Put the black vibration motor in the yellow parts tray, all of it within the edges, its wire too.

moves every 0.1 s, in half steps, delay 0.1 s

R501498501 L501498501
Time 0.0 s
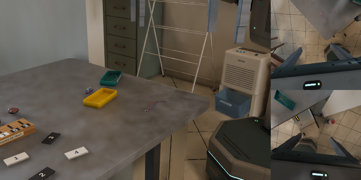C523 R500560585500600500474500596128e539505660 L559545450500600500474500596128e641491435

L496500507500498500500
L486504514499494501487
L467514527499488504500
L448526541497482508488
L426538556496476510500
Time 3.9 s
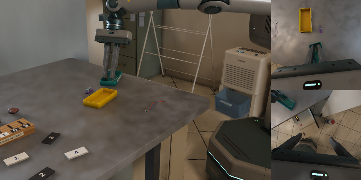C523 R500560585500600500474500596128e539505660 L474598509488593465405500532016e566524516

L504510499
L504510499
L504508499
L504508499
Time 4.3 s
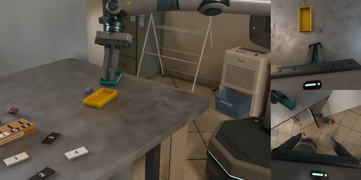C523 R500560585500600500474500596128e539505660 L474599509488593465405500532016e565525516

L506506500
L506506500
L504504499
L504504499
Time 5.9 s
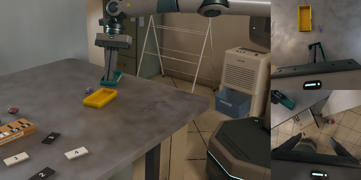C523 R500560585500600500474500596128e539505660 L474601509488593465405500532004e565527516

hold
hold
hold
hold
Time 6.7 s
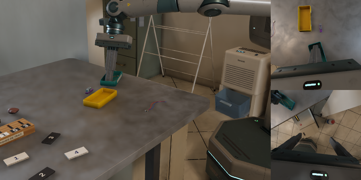C523 R500561585500600500474500596128e539505660 L474600509488592464405500532000e565525515

L506434506
L508422508
L510430510
L510454507
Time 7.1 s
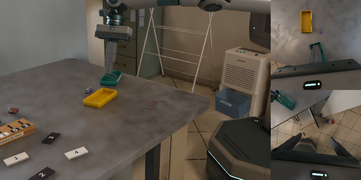C523 R500560585500600500474500596128e539505660 L474590510487592464405500533000e566519516

L506478503
hold
hold
hold
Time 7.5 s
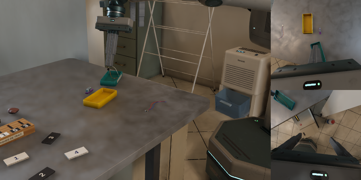C523 R500560585500600500474500596128e539505660 L475586511488592464405500532000e566518516

hold
hold
L507498499
L510496499
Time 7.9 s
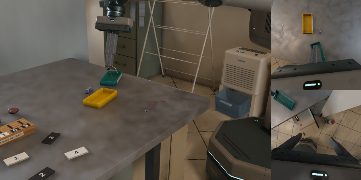C523 R500560585500600500474500596128e539505660 L475586511488592464405500532000e566518516

hold
hold
hold
hold
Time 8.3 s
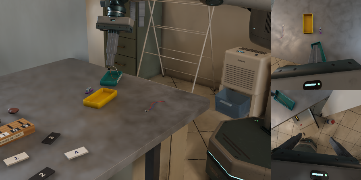C523 R500560585500600500474500596128e539505660 L475586511488592464405500532000e567517515

hold
L504498499
hold
hold
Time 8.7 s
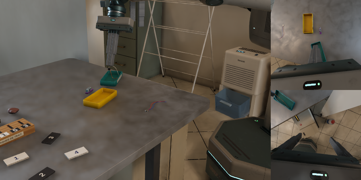C523 R500560585500600500474500596128e539505660 L475586511488592464405500532000e567517515

hold
hold
hold
hold
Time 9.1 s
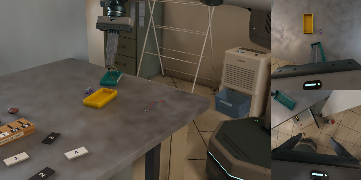C523 R500560585500600500474500596128e539505660 L475586511488592464405500532000e567517515

hold
hold
hold
L504492499
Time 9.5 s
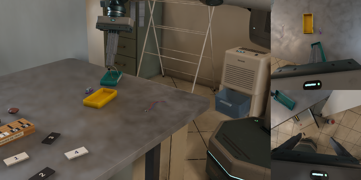C523 R500560585500600500474500596128e539505660 L475586511488592464405500532000e567517515

L504484496
L504468496
L504454493
L504440487501502501500
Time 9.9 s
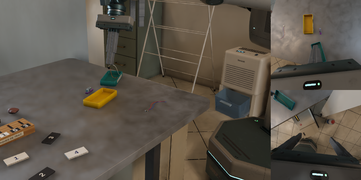C523 R500561585500600500474500596128e539505660 L475583510488592464405500532000e567516515

L503436477500502503500
L503438460499504504500e509468486
L501448448497504506500
L502464428494506508500
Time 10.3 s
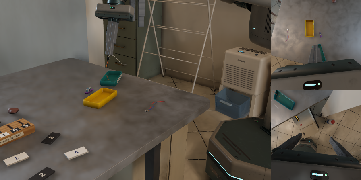C523 R500561585500600500474500596128e539505660 L475572506486592464406499534000e569508511

L499478414493508513500
L500490404493510516500
L499498402494510514500
L500506415494510511500e523496432
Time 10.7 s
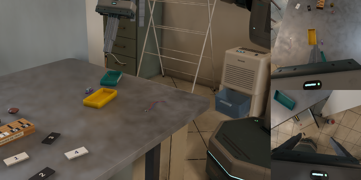C523 R500560585500600500474500596128e539505660 L474569491477589461408493539000e574504496

L499514431496508510500e517502449
L497524449
L496530459499502504500
L492536463
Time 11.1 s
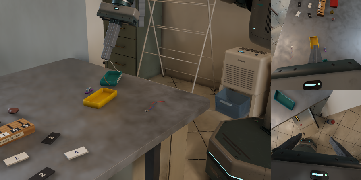C523 R500560585500600500474500596128e539505660 L474572480471587460410490543000e577504489

L487536465
L483536460499500501500
L482536456
L480536452
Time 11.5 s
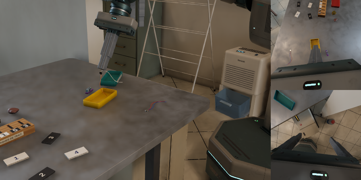C523 R500560585500600500474500596128e539505660 L471578473471587460410490543000e575511488

L482538453
L483542458
L486542463
L489538472
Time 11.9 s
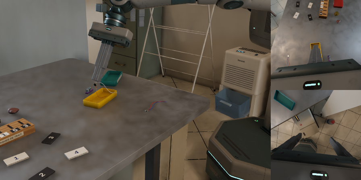C523 R500560585500600500474500596128e539505660 L468584466471587460410490543000e573517490

L493532482
L497522489
L501516493
hold
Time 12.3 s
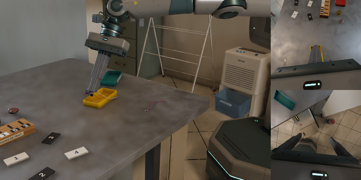C523 R500560585500600500474500596128e539505660 L465591462471587460410490543000e571525492

L504502499
hold
hold
hold
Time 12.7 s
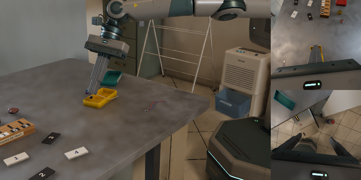C523 R500560585500600500474500596128e539505660 L465592461470586459410489543000e571526493

hold
hold
L506498503
hold
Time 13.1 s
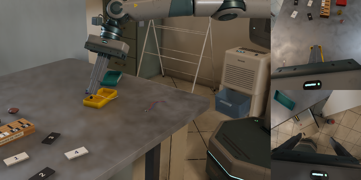C523 R500560585500600500474500596128e539505660 L465592461470586459410489543000e571526493

hold
hold
hold
L504496501
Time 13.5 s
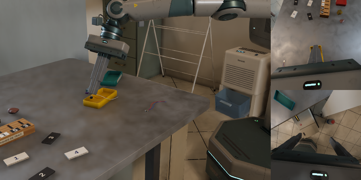C523 R500560585500600500474500596128e539505660 L465592461470586459410489543000e571526492

hold
hold
hold
hold
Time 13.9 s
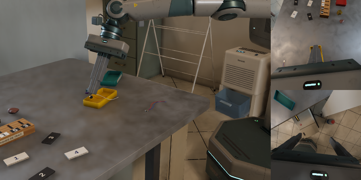C523 R500560585500600500474500596128e539505660 L465592461470586459410489543000e571526493

L506498500
hold
hold
hold
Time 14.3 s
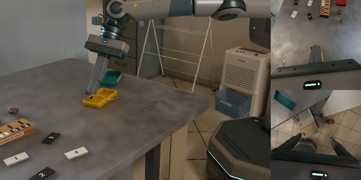C523 R500560585500600500474500596128e539505660 L465592461470586459410489543000e571526493

hold
hold
hold
L506492503501498501500
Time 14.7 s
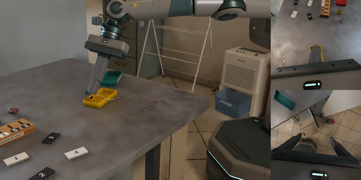C523 R500560585500600500474500596128e539505660 L465592461470586459410489543000e571526493

L507486504504494504500
L508476506508488506500
L510468507511482509500
L510462510517476511500
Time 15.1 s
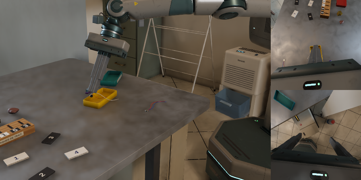C523 R500560585500600500474500596128e539505660 L465590462470587460409487540000e571524492

L511462511518472513500
L511466511517468514500e503480500
L511474511517466514500e504482501
L510476510516466516500
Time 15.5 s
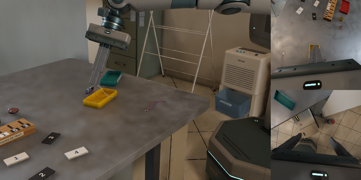C523 R500560585500600500474500596128e539505660 L467584464470588464405476521000e573518489

L508480508516466516500
L507482507514468514500
L508484506511472514500
L508488506507478510500
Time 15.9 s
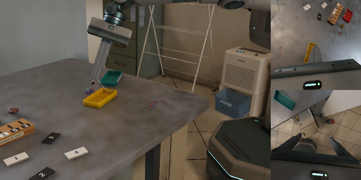C523 R500560585500600500474500596128e539505660 L467581465469589466405467501000e574516488

L507490504504486507500
hold
hold
hold
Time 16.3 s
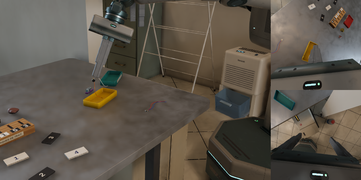C523 R500560585500600500474500596128e539505660 L468580466468588466408463490000e575514486

hold
hold
hold
hold
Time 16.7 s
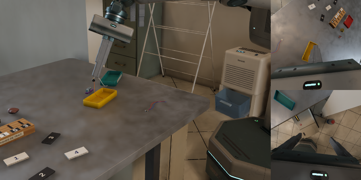C523 R500560585500600500474500596128e539505660 L468580466468588466408463490000e575514486

hold
hold
hold
hold
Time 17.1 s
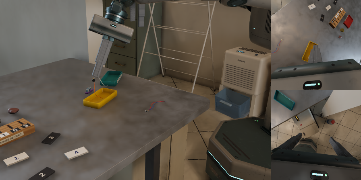C523 R500560585500600500474500596128e539505660 L468580466468588466408463490000e575514486

hold
hold
hold
hold
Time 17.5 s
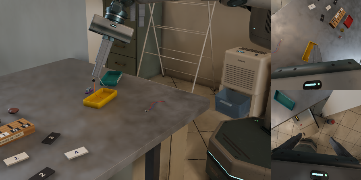C523 R500560585500600500474500596128e539505660 L468580466468588466408463490000e575514486

hold
hold
hold
hold
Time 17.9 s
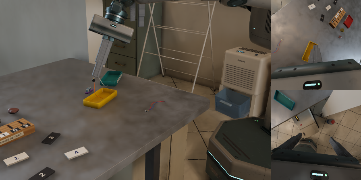C523 R500560585500600500474500596128e539505660 L468580466468588466408463490000e575514486

hold
hold
hold
L501506496501498501500
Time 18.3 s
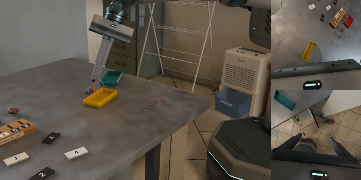C523 R500560585500600500474500596128e539505660 L468580466468588466408463490000e575514486

L499518490
L496534484
L493544482
L493550482499500501500
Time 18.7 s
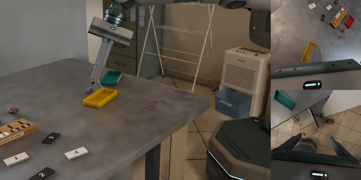C523 R500560585500600500474500596128e539505660 L467582464468588466408463489000e574516487

L493550484
L497548489
L501542493
L503534497
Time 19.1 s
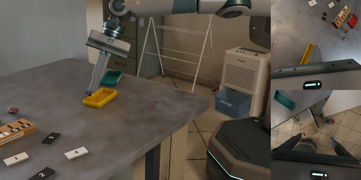C523 R500560585500600500474500596128e539505660 L465592461468588466408462490000e572525488

L504524499
L504516501
L506512503
L507508507
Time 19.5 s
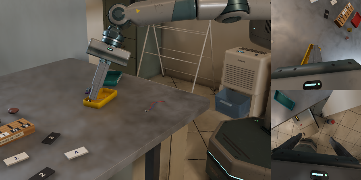C523 R500560585500600500474500596128e539505660 L465597461468588465408462490000e572527488

L508506508
L508504511
L507502510
L507500507
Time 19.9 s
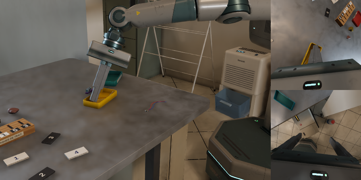C523 R500560585500600500474500596128e539505660 L466599462468588465408462490000e573527487

hold
hold
hold
hold
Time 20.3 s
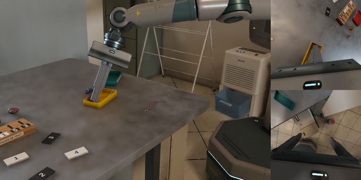C523 R500560585500600500474500596128e539505660 L466599463468588465408462490000e573526486

hold
hold
hold
hold
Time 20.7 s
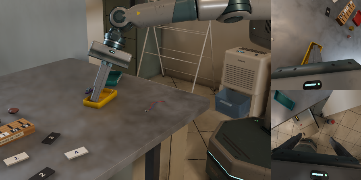C523 R500560585500600500474500596128e539505660 L466599463468588465408462490000e573526486

hold
hold
hold
L504498501500500500512
